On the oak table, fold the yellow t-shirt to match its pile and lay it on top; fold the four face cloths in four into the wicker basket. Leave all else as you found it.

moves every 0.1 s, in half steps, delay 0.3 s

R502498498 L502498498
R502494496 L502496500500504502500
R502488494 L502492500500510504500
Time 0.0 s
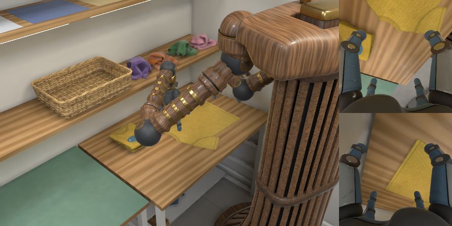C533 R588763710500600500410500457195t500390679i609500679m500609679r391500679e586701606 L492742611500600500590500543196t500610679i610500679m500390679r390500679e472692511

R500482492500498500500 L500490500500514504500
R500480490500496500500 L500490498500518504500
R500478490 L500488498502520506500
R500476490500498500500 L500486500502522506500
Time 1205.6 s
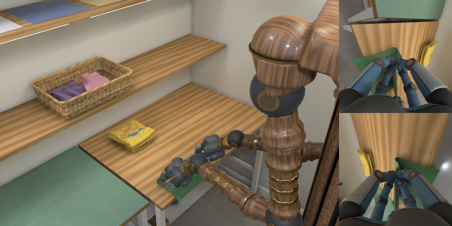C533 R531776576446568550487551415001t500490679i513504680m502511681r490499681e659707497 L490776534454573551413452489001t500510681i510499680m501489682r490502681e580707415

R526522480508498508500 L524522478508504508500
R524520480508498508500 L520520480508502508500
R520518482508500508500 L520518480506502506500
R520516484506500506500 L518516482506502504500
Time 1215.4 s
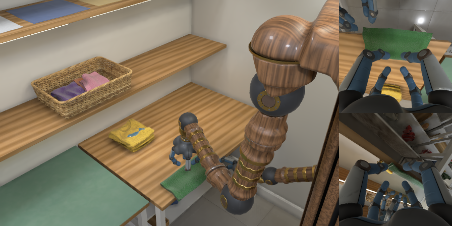C533 R553791557425539553438485423064t500458679i542500679m500542679r458500679e671699471 L511766550498598518510518402048t500534679i534500679m500466679r466500679e549707439

R500502498492506510500 L506506530496470482500
R500504498492506510500 L506506530494468488500
R500504498490504508500 L508506530492468496500
R502504498490504508500 L510506528492470500500
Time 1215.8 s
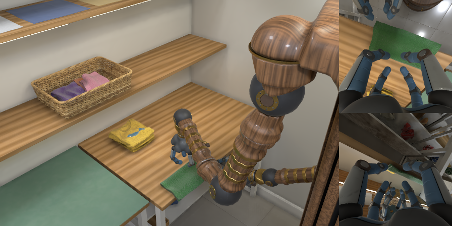C533 R553792557424538553436475427064t500458679i542500679m500542679r458500679e671699471 L512768557509598516535512407048t500534679i534500679m500466679r466500679e540705446

R502502498492506508500 L510506528492468500500
R502504498492506508500 L508508528492468500500
R500504498490504510500 L508510526492470498500
R500504498490504510500 L506510526492470498500
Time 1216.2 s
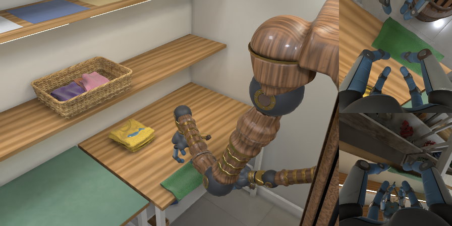C533 R553793557424537553436465432064t500458679i542500679m500542679r458500679e670699472 L514769564509599512557505418048t500534679i534500679m500466679r466500679e535702454

R500504498492504508500 L508510526492470500500
R500502500492504508500 L510510524492470500500e486480538
R500502498492504508500 L508508522492472500500
R500504498492504508500 L508510522492472500500
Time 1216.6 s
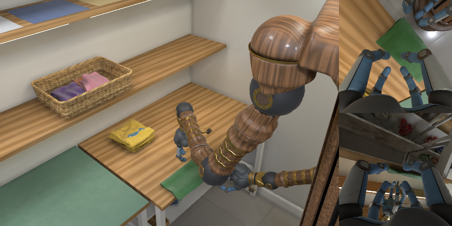C533 R553794556423535554436456437064t500458679i542500679m500542679r458500679e670700473 L515772570507600506575499434048t500534679i534500679m500466679r466500679e533698462

R500502498492506508500 L508512522492472498500
R500502498494504506500 L508510522494474498500
R502502498494504506500 L506508520494476500500
R502502498492504508500 L506510516494476500500
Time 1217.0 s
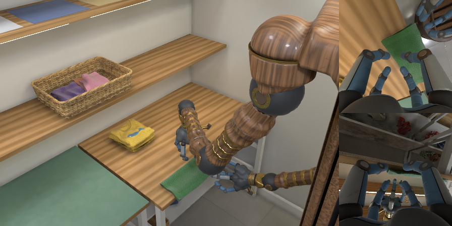C533 R552795556423534554437448442064t500458679i542500679m500542679r458500679e669700474 L517775575507600501588495453048t500534679i534500679m500466679r466500679e530694471

R500502498492504506500 L506508518494476500500
R500502498494504506500 L508508516494478500500
R500502498494504506500 L506508516494480500500
R500502498496502506500 L504508514496480498500
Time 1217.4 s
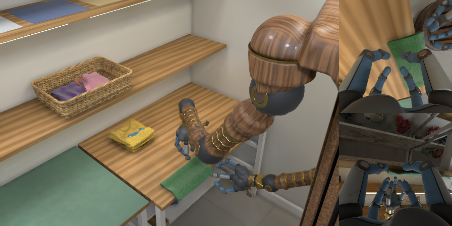C533 R552796556423533555438442447064t500458679i542500679m500542679r458500679e668701474 L519778580508600497595492471048t500534679i534500679m500466679r466500679e530689480

R500502498496502506500 L504508514496480498500
R502502498494504504500 L504508512496482500500
R500500498496504504500 L506506512496484500500
R500500498496502504500 L504504510496486500500
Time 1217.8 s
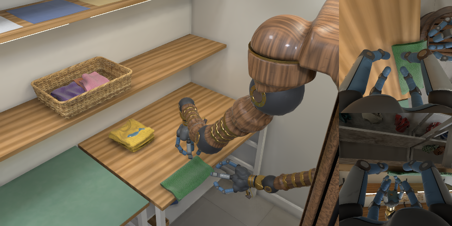C533 R552797556423531555439437451064t500458679i542500679m500542679r458500679e668701475 L520780583509599493599490488048t500534679i534500679m500466679r466500679e531684488

R500500498496500504500 L504502508496488500500
R500500498 L502502504498492500500
hold
R500498498
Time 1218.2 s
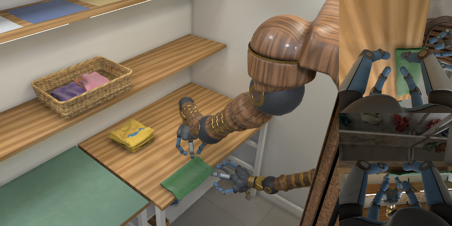C533 R552797556423531556440433455064t500458679i542500679m500542679r458500679e667701475 L521782586510599490599490500048t500534679i534500679m500466679r466500679e532678495

hold
hold
hold
L500498496
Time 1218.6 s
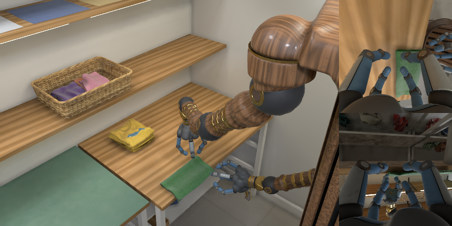C533 R552797556423531556441433456064t500458679i542500679m500542679r458500679e667701476 L521782587511599490599490502048t500534679i534500679m500466679r466500679e532676497

hold
hold
hold
R494498500
R490498504
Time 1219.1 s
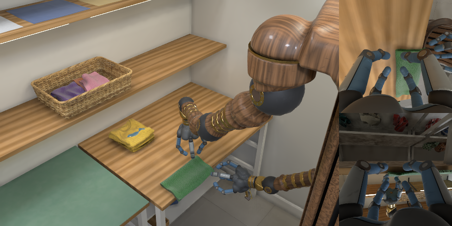C533 R552797556423531556441433456064t500458679i542500679m500542679r458500679e667701476 L521782587511599490599490502048t500534679i534500679m500466679r466500679e532677497

R488500508
R486500510
R482498510
R482498510
R482498512
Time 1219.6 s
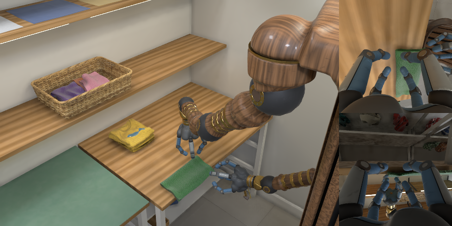C533 R551797558423531556441433456064t500458679i542500679m500542679r458500679e666702477 L521782587511599490599490502048t500534679i534500679m500466679r466500679e532677497

R482498512
R484500510
R486500510
R486498508
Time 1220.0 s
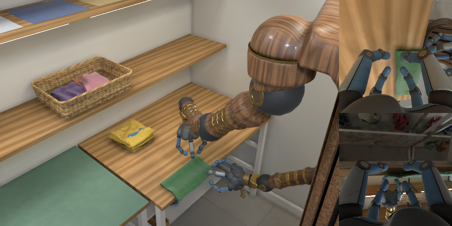C533 R546797561423531556441433455064t500458679i542500679m500542679r458500679e663703479 L521782587511599490599490502048t500534679i534500679m500466679r466500679e532677497

R488498506
hold
hold
hold
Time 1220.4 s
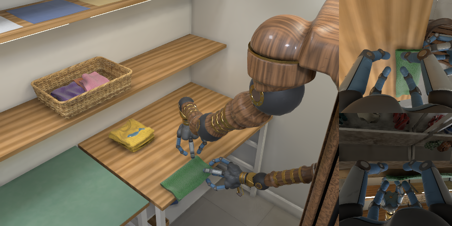C533 R543797563423531556441433455064t500458679i542500679m500542679r458500679e661704481 L521782587511599490599490502048t500534679i534500679m500466679r466500679e532677497

hold
R500496500t500505500i495500500m500495500r506500500
hold
R500496500t500505500i495500500m500494500r506500500
R502494498t500505500i495500500m500494500r506500500
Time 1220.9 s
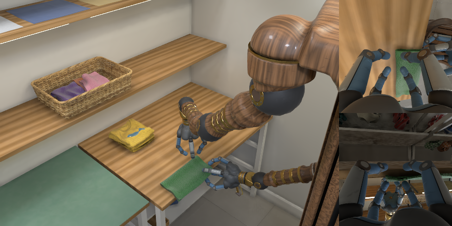C533 R542797564423531556441433456064t500458679i542500679m500542679r458500679e660704482 L521782587511599490599490502048t500534679i534500679m500466679r466500679e532677497

R502494498t500505500i495500500m500494500r506500500
R500494498t500505500i495500500m500494500r506500500
R500494500t500501500i495500500m500494500r506500500
Ri495500500m500494500r506500499
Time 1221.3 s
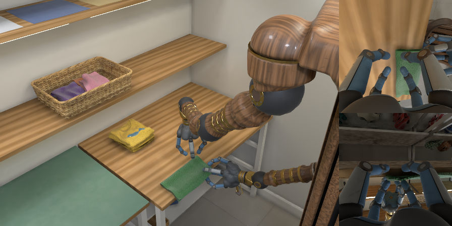C533 R542796564423531556441433456052t500464679i536500679m500536679r464500679e661704482 L521782587511599490599490502048t500534679i534500679m500466679r466500679e532677497

R500492502i495500500m500494499r507500499
R500492502t500501499i495500500m500494500r506500500
R500492502i495500500m500494500r505500500
R502492502502502500500i494500500m500495500r506500500
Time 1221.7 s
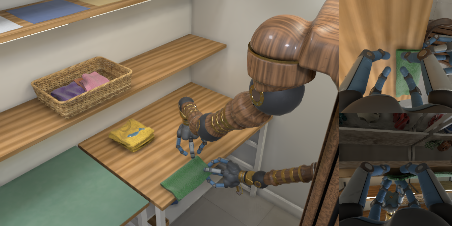C533 R543796564423531555441432456045t500465680i531500679m500529679r471500679e661704482 L521782587511599490599490502048t500534679i534500679m500466679r466500679e532677497

R502492500i494500499m500494499r506500499
R502490500i494500499m500493499r507500499
Ri495500499r507500499 L502496496
R502490502i495500500m500494499r506500499
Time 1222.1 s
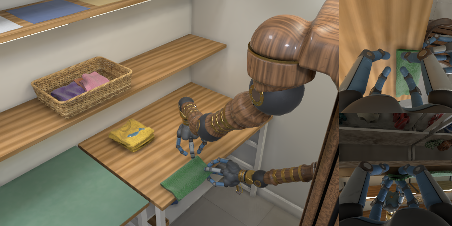C533 R542795565423532556441432456042t500462681i525500679m500523680r477500680e661704481 L521782587511599490599490502048t500534679i534500679m500466679r466500679e532677497

Ri496500500m500493499r507500499
R502490504i495500500r507500499
R502490504i494501500m500492499r507500499
R502490504i494501499m500497498r502500498
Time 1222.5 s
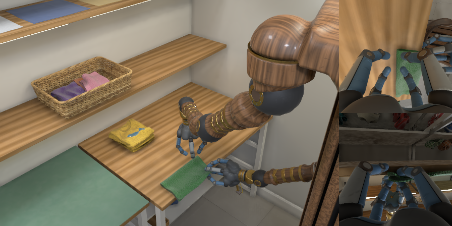C533 R542795564423532555441432457039t500459681i519500679m500519680r482500680e662704481 L521782587511599490599490502048t500534679i534500679m500466679r466500679e532677496

Ri492501499m500497498
Ri491501498
R500490506i490501498
Ri489501498
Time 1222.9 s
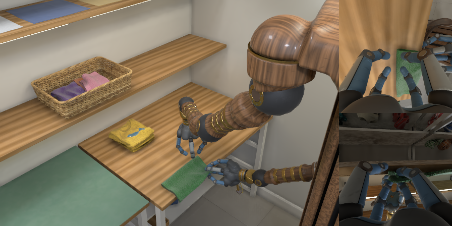C533 R543794564423532555441432457039t500458682i517499681m500517681r484500681e662704481 L521782587511599490599490502048t500534679i534500679m500466679r466500679e532677497

Ri487501499
Ri485502497
Rt500508497i481502488m501488493r510500495
Rt500519491i464502473m501471481r526500483
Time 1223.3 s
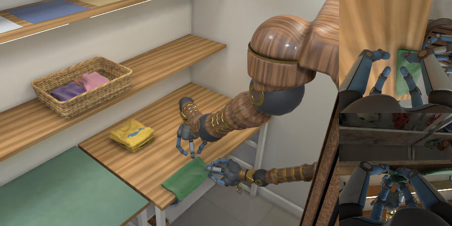C533 R543794564423532555441432456033t500464680i517498683m499517680r484500679e663704481 L521782587511599490599490502048t500534679i534500679m500466679r466500679e532677497

Rt500528484i451502456m502457467r539501470
Rt500525485i449503454m502457465r538502468
Rt500521487i450505456r536503470
Ri451505457m501460467r535503471
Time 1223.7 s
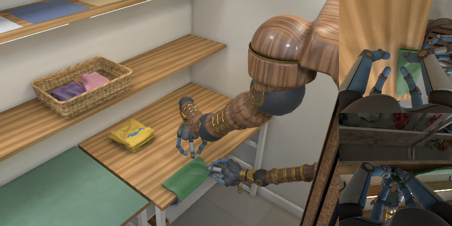C533 R543794564423532555441433456020t500473676i512497683m498513678r489498676e663704480 L521782587511599490599490502048t500534679i534500679m500466679r466500679e532677497

hold
hold
hold
hold
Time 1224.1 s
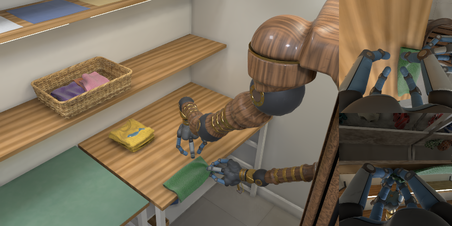C533 R543794564423532555441433456014t500477674i512495682m499511677r491497675e663704480 L521782587511599490599490502048t500534679i534500679m500466679r466500679e532677497

hold
R500496504
R502494502
R504492500
R504490498
R504490496t500518489i453505460m501462470r533503474
R502490496t500513493i460505469m501469478r526503481
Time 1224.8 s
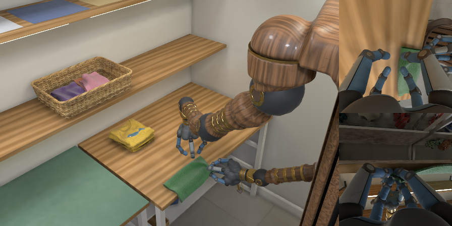C533 R544793564423531556441433456014t500477674i511495682m499511677r491497675e663703480 L521782587511599490599490502048t500534679i534500679m500466679r466500679e532677497

R500492498t500508497i467505478m501476485r519503488
R498494500t500505498i472505481m501481488r515503491
R498496500
R498496500i470505482m501480488
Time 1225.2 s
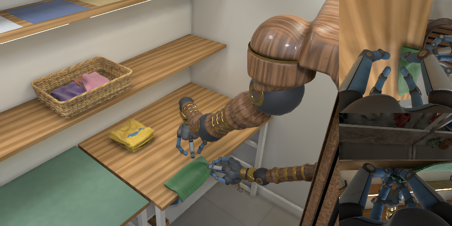C533 R544791564423531556441433456015t500476674i512495682m499511677r491497675e664703479 L521782587511599490599490502048t500534679i534500679m500466679r466500679e532677497

R498498502
R496498502
hold
Rt500507497i469505482
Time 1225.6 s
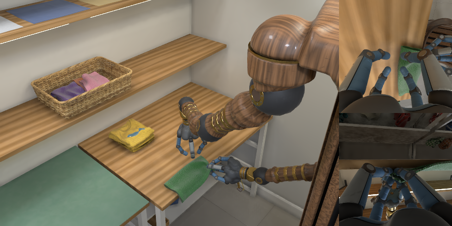C533 R543790565423531556441433456016t500476675i512495682m499511678r491497675e664703479 L521782587511599490599490502048t500534679i534500679m500466679r466500679e532677497

Rr516503490
Rm502479487
Ri469505482r517503490
Ri468505482 Lt500499500i499500500r501500500
L502500496t500498499i496500499m500503499r503500499
Rt500508496 L506502496t500499500i499500500m500500501r500500501
Ri468505482m503478487r518503489 L510504496t500498499i496500499m500503499r503500499
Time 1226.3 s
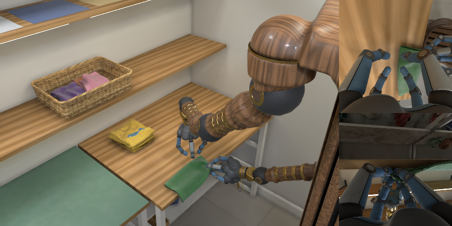C533 R543790565423531556441433456017t500475676i511495683m498511678r490497676e664703479 L521782587511599490599490502048t500534679i534500679m500466679r466500679e532677497

L512506496t500493498i490500496m500510496r510500496
Rm503478486 L512508496t500500501i499500500m500501500r501500500
Ri468505482 L512508496t500502501i503500501r497500501
L512508496r495500502
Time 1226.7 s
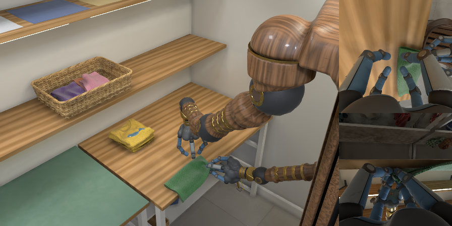C533 R543790565423531556441433456017t500475676i511495684m497512679r490497677e664703479 L522783586511599490599490502045t500532678i532500679m500467679r468500679e533677497

Rr519503488 L510510494
L510512494
Ri468505482 L508512496
L506512496
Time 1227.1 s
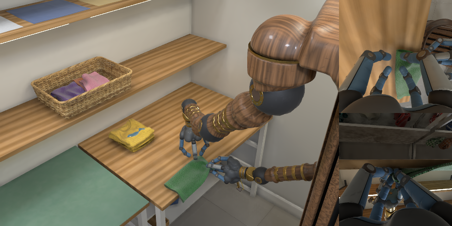C533 R543790565423531556441433456017t500475676i510495684m496512679r489497677e664703479 L525785586510599490599490502043t500532679i530500678m500469678r469500678e534678497

Rr520503488 L504512496
L504510496
Rm504477486 L502508496
L502504496
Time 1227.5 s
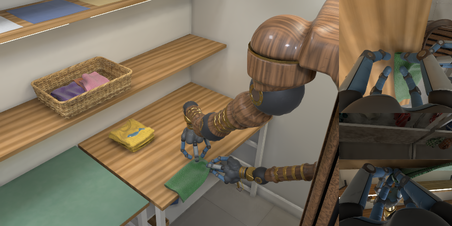C533 R543790565423531556440433456017t500475676i510495683m496512679r489497678e664703479 L526788586510599490599490502044t500532679i531500678m500468679r469500678e535677498

hold
hold
L502498494t500499500m500501500
Lt500496500i496500500m500504500r504500500
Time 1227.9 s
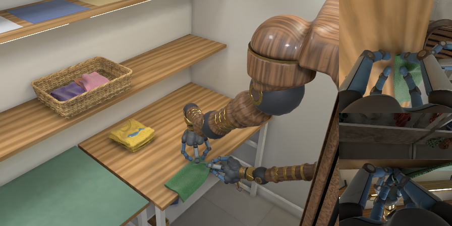C533 R543790565423531556441433456016t500475676i510495683m496511679r488497678e664703479 L527790586511599490599490502044t500532679i531500678m500468679r469500678e536676499

L504500494
L504498494t500496500i496500500m500505500
L504498494t500496500i496500500m500505500r504500500
L502498494t500496500i496500500m500505500r504500500
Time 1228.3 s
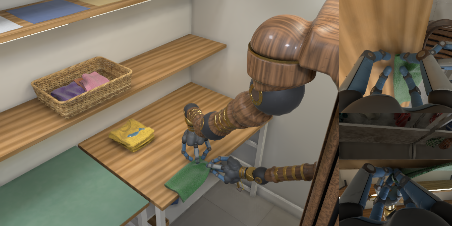C533 R543790565423531556441433456016t500475676i510495683m496511679r488497678e664703479 L527790585511599490599490502040t500530679i530500679m500470679r470500678e536677499

L502500494t500496500i496500500m500505500r504500500
L504500494t500495500i495500500m500505500r504501500
L504498494i495500500m500505500r504501500
L504498494t500495500i495500500m500505500r504501500
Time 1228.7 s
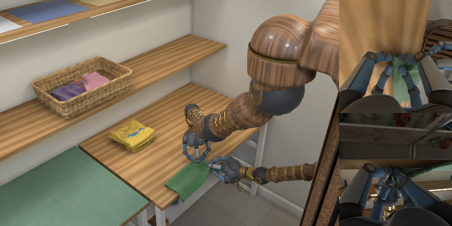C533 R543790565423531556441433456016t500475676i510495683m496511679r488497678e664703479 L528791584510599490599490502030t500525679i525500679m500476679r475499679e536678497

L504500494t500495500i495500500m500505500r505501500
L504500494t500495500i495500500m500506500r505501500
L504500494t500495500i495500500m500506500r505501500
L504500494t500494500i494500500m500507500r506501500
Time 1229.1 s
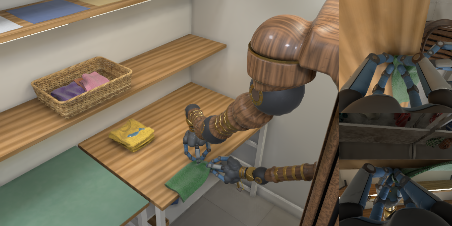C533 R543790565423531556441433456016t500475676i510495683m496511679r488497678e664703479 L529791584510599490599490502019t500520679i520500679m500481679r478499679e536679496

L504500494t500494499i494500499m500508499r507501499
L504502492t500498499i493500499m500509498r508501499
Lt500498498i492500498m500504498r503501498
Lt500490495i488501494m499514493r513501493
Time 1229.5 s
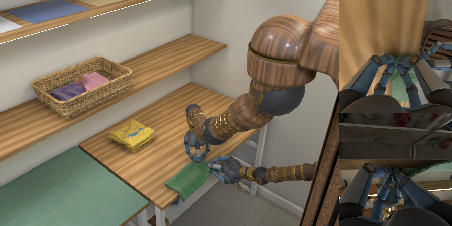C533 R543790565423531556441433456016t500475676i510495683m496511679r488497678e664703479 L529790583510599490599490502012t500516681i516500680m500485681r481499681e536680495

Lt500477487i472501481m499530480r530501481
Lt500467478i459501466m499544465r543501467
Lt500466476i456502462m499546460r546500462
hold
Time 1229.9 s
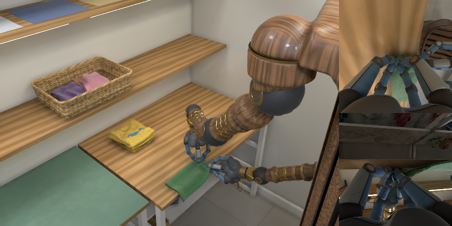C533 R543790565423531556441433456016t500475676i510495683m496511679r488497678e664703479 L530790583510599490599490502009t500516680i514499680m501488681r482500681e536681494

L502500496i458503464
R500492498504496496500 L500492496500506498500
R498486498510494492500 L498484494498512494500
R496484496512494490500 L498480492498516494500
R494484494512494490500 L498482492498516494500
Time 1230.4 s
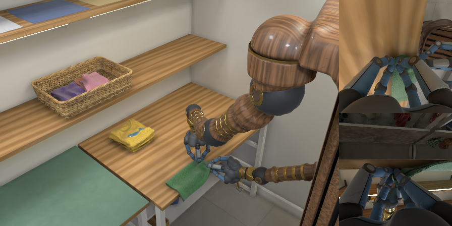C533 R543790565423531556440433456016t500475676i510495683m496511679r489497678e664703479 L530790583511599490599490502004t500513679i512497679m502489680r485499680e536681494

R494482494512492490500 L498482492498516492500
R494482494514492490500 L496480494498518490500
R492482496516492488500 L494480492496520490500
R492484494516492488500 L494480490496520490500
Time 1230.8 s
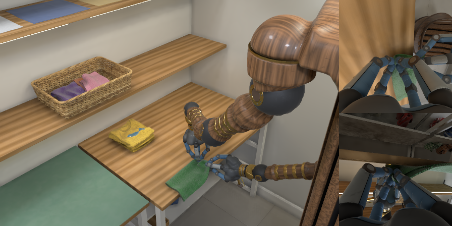C533 R542787565423532555438442447016t500475676i510495683m495511679r489497678e665702478 L529787581514598487598485490004t500513679i512497679m502489680r485500679e535681494

R492482494516492488500 L494480488498522490500
R492482492516490488500 L494478488498522488500r544500463
R490480492518490486500 L494476488498524488500
R490480492520490486500t500508496 L492478488498524488500
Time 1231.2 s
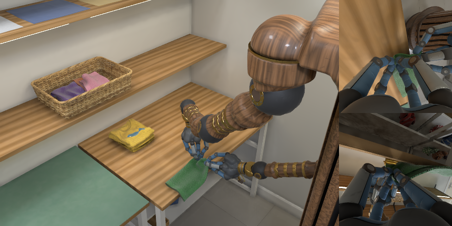C533 R540783564422533554437454437016t500475676i510495683m495511679r489496678e666702477 L528783580519597482594477476004t500513679i512497679m501489680r485500679e533678496

R488480492520488486500 L492480484498524486500
R486480488520488484500 L492478484498526484500
R488480488520488484500 L490478484502526488500
R488482486520488484500 L488478484506526490500
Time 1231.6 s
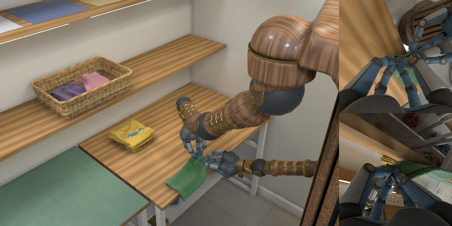C533 R538779563422534552438471427016t500476676i509495683m495511679r489496678e667701475 L527778578524594477586468460004t500513679i512497679m501489680r485500680e531676497

R486482484522486484500t500508496 L488480480506528492500
R486482482524486484500 L486478480508528492500
R486482482524486484500 L486482480508528492500
R486482482524486484500 L484482480508530492500
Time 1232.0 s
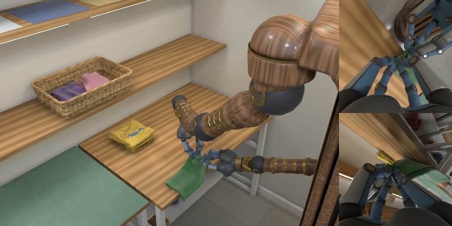C533 R535776560421536550443490418016t500476676i509496683m494511679r489496678e668701475 L524774575528593474573462443004t500512679i512497679m501489680r485500680e528676496

R484484482524486484500 L484482480508530490500
R484486480524486482500 L484484478508530490500e478504482
R482486480524484482500 L482484478508530492500e478504482
R482488478524484484500 L482486478508530492500
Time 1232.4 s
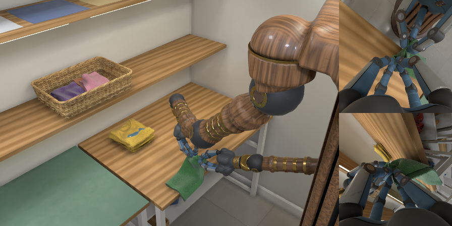C533 R532772556421537548453513413015t500476676i509496683m494511679r489496678e670701476 L521770571527593474556463426004t500512679i512497679m501489680r485500680e525680490

R482490478526484484500 L482488476508532490500
R482490478526484484500 L480488476508532490500
R482492478526484482500e500506518 L480490476508530490500
R482492480524484484500e500506520 L482492478508528492500
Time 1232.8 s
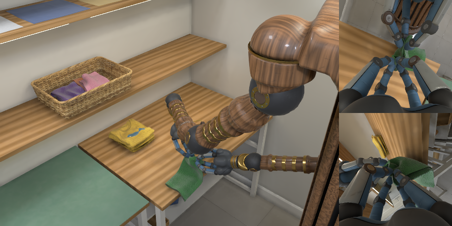C533 R528770552420539546466535412015t500476676i509496683m493511679r488496678e671701478 L517767566528592474534465413004t500512679i511497679m501489680r485501680e521682485

R490496486514490490500 L490496486504518494500
L498498494502508498500
L502498498500502500500
L502498498
